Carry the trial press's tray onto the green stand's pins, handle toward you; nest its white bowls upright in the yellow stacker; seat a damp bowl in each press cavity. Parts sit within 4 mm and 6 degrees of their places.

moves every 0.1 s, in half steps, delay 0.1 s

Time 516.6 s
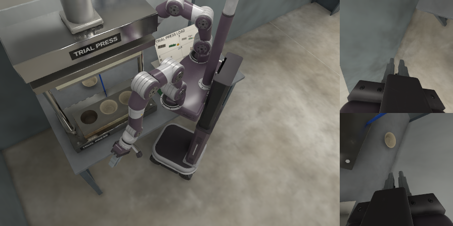C559 R430774535431571513430429513016e513678519 L442788343454571447546570554015e484681390

hold
hold
hold
hold
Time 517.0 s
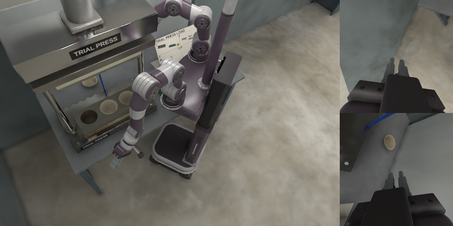C559 R430773534430571512431429513016e512678519 L444788342454571447546570554015e484681390

hold
hold
hold
hold
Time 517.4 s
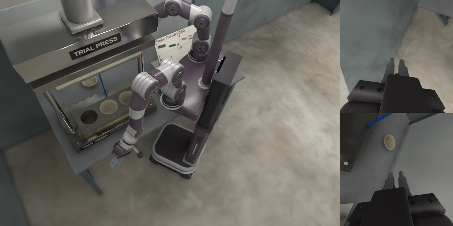C559 R429774534430571512430429513016e512678519 L443788343454571446546570554015e483681390

R504500502 L504500502
R502508501e500510500 L502508501e500510500
R502520501e500522500 L502520501e500522500
R504534502e500534500 L504532502e500534500
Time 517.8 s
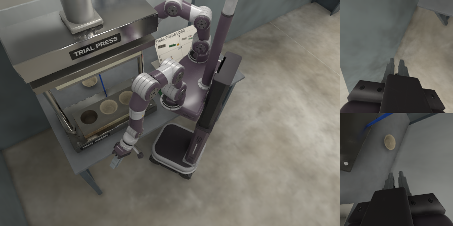C559 R430775534430571512431429513016e512679519 L443790343454571446546570554015e483682390

R504544502e497542501 L504542502e499542497
R504550502e495548502 L502548501e496550496
R502548501e497546501 L502546501e497548496
R501542503e500544500 L503542504e500544500
